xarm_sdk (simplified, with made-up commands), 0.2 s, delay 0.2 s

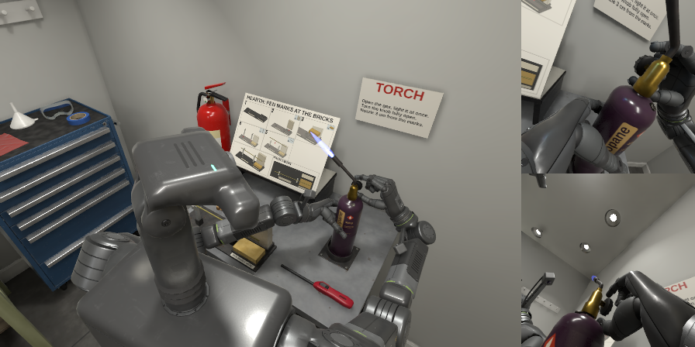R 573 -157 285, 17 99 0, 1 0 100, 25, tips 14 19 124, 15 75 125, 6 44 74, -10 41 66, -22 39 60. L 547 -151 149, 4 -88 -47, -100 -5 0, 96, tips 15 9 124, 24 -102 125, 7 -102 125, -10 -40 66, -21 -39 59. Base. Camera -171 -218 867, 71 37 -61, 44 -90 -2
right.set_servo_cartesian([573.0, -157.2, 284.9, 90.2, -0.3, 170.2])
right.set_gripper_position(224)
right.move_thumb(14.4, 19.2, 124.2)
right.move_index(15.4, 75.5, 125.3)
right.move_middle(6.4, 43.5, 74.4)
right.move_ring(-9.7, 40.6, 66.1)
right.move_little(-21.5, 39.1, 59.9)
left.set_servo_cartesian([547.4, -150.8, 149.4, -179.9, -61.8, -87.3])
left.set_gripper_position(846)
left.move_thumb(14.8, 8.7, 124.1)
left.move_index(24.0, -101.9, 125.0)
left.move_middle(6.5, -101.9, 125.1)
left.move_ring(-9.9, -40.0, 66.2)
left.move_little(-21.4, -39.1, 59.3)
base.move(0.0, 0.0, 0.0)

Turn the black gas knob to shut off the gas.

right.set_servo_cartesian([573.1, -157.8, 284.3, 90.0, -1.1, 169.2])
right.set_gripper_position(141)
right.move_thumb(15.2, 27.6, 124.2)
right.move_index(15.4, 67.5, 125.3)
right.move_middle(6.9, 43.5, 74.3)
right.move_ring(-9.8, 40.7, 66.1)
right.move_little(-20.9, 39.8, 59.6)
left.set_servo_cartesian([547.4, -150.7, 149.5, -179.8, -61.9, -87.3])
left.set_gripper_position(714)
left.move_thumb(14.8, -0.3, 124.1)
left.move_index(24.0, -91.8, 125.0)
left.move_middle(6.5, -92.9, 125.1)
left.move_ring(-9.9, -39.9, 67.1)
left.move_little(-21.2, -39.1, 59.4)
base.move(-0.1, 0.2, 0.0)
